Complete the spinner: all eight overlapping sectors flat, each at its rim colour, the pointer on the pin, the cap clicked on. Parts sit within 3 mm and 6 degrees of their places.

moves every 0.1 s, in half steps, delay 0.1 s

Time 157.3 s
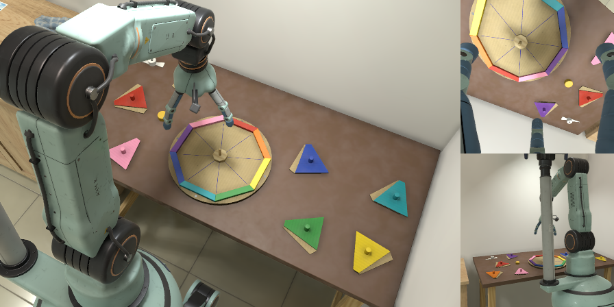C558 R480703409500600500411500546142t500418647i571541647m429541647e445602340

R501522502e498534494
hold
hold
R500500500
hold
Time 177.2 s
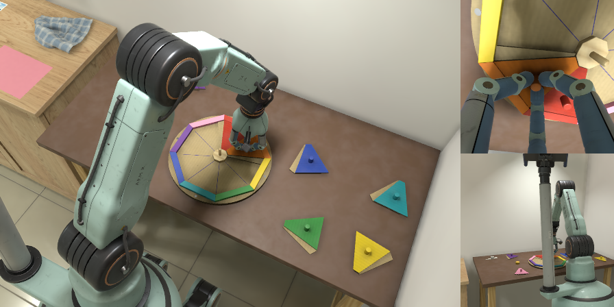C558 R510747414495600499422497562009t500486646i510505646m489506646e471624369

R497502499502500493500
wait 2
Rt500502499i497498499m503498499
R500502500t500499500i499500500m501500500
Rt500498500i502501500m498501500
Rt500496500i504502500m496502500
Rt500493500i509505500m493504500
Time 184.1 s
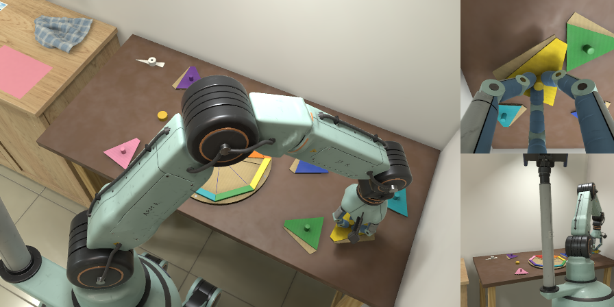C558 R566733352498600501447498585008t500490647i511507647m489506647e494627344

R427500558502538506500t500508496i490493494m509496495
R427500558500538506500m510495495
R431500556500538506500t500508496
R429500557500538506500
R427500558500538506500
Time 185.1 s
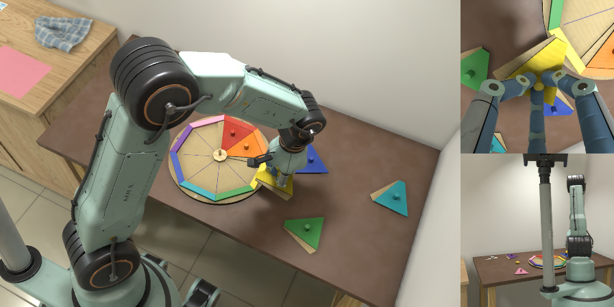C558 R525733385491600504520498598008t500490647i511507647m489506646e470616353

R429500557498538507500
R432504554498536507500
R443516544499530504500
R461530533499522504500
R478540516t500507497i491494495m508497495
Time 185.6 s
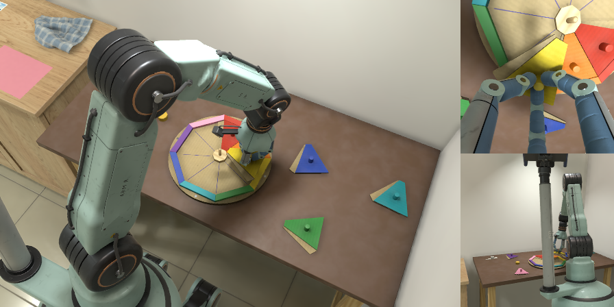C558 R508736398488599505548502588008t500490647i511507647m489506646e466615356

R493544505501504502500t500506497i493494496m507498496
R500530500
R500514500
Ri492494496m507497497
hold
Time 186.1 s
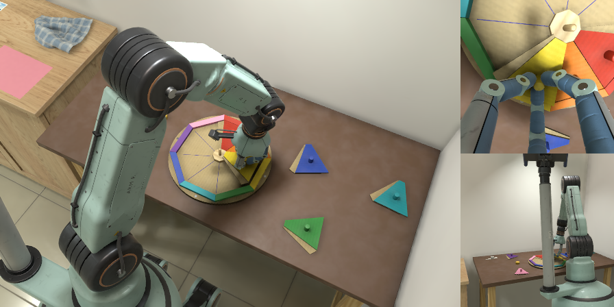C558 R507743399487599505550502587008t500490647i512507647m489506646e469618359

hold
R502504499501502502500
R503506497502504506500
R503510497
R502512499
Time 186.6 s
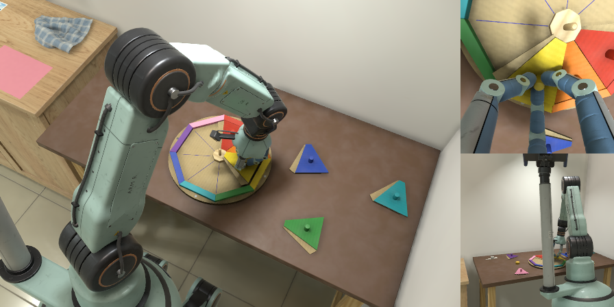C558 R508744398485599506551502586008t500490647i512507647m489506646e470618360

R502510499
R504506501
R504506501499500498500
R503504501498500494500
R500504500495500491500
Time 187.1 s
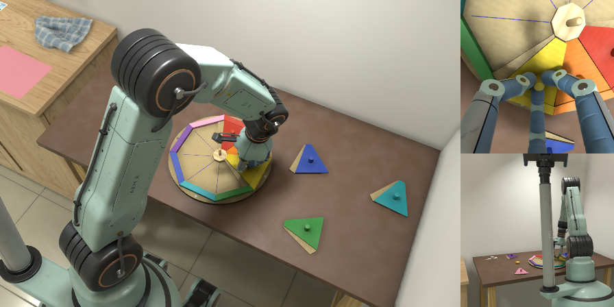C558 R509746398487599506551502586008t500490647i512507647m489506646e471619361

R496506501493500487500
R496506501493500486500
R497504503495500487500
hold
Ri491494495
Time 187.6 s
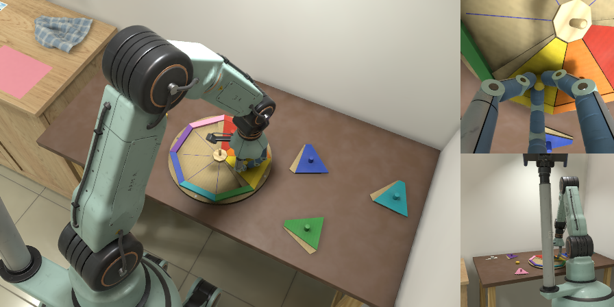C558 R508747399497600501551501586008t500490647i512507647m489506646e468618362

hold
hold
R500502500t500503499i495497498m503498498
Rt500501500i500500501m501500500
Rt500498500i502501500m498501500
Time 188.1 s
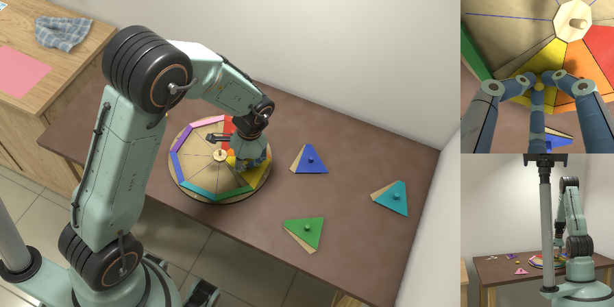C558 R508747399497600501551501586009t500490647i512507647m489506646e468618362

Rt500496500i504502500m496502500
Rt500488499i508504499m491505500
hold
Rt500493499i504502499m496503500
Rt500498500i501500500
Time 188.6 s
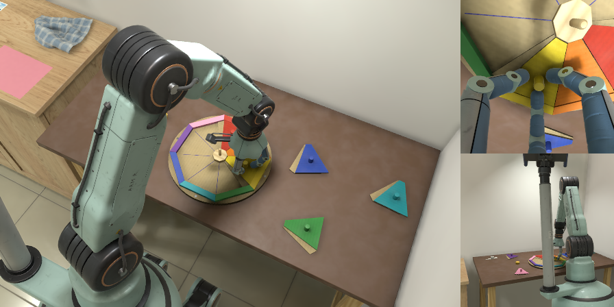C558 R508747399497600501551501586029t500478646i520511647m481511647e468619362

R500498500i499499500
R500494500
R500484500i499500500
R501468497
R506454492500496500500
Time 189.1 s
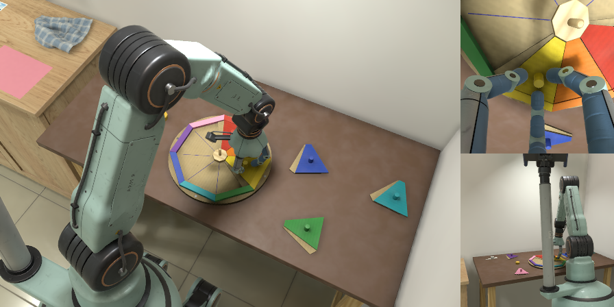C558 R508745399497600501551501586028t500478647i519511647m481511646e468618361

R518454479500488500500
R532468465500480500500
R546482450499472498500
R553494441499468498500
R554500438499466498500
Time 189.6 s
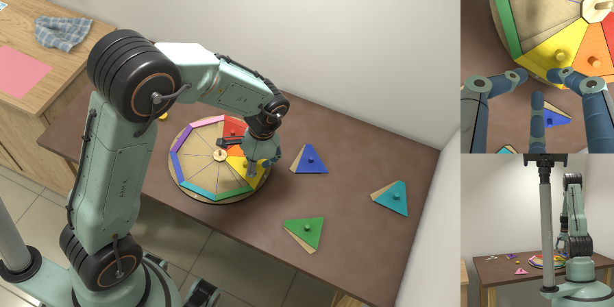C558 R518736388497600501533500595028t500478647i519511647m481511646e466614354

R554500438499464498500
R554500436499464498500
R554502436499466498500
R554502438499466498500
R556500437499464496500
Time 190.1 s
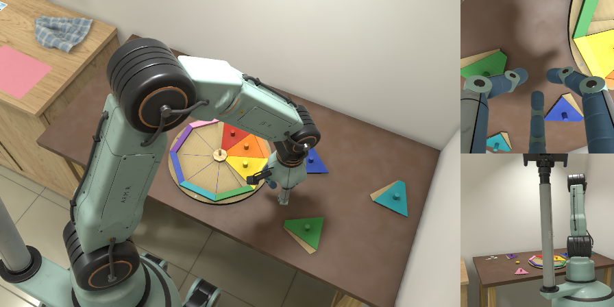C558 R531736372498600501504499600028t500478647i519511647m481511646e471615351

R554504438499464496500
R551510439499466498500
R542522451499472498500
R530528466499480498500
R517522481499490498500
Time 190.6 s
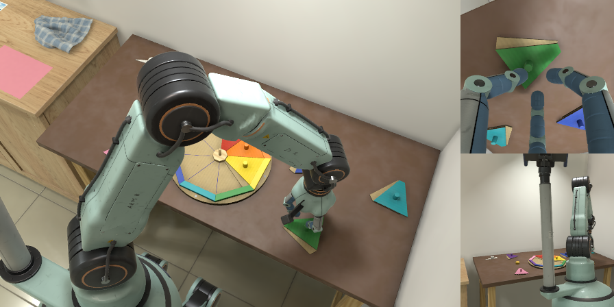C558 R544740357499600501473499596028t500478647i519511647m481511646e482619347

R506512494499496498500
hold
hold
hold
R499506498
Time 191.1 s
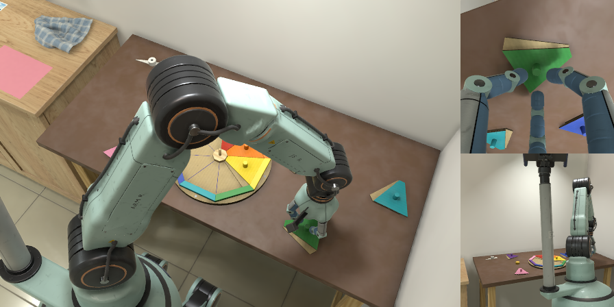C558 R545742356500600500471500596028t500478647i519511647m481511646e483620347

R499514498
R500522500
R500526500
R500526500
R500522500t500505500i495497500m504497500
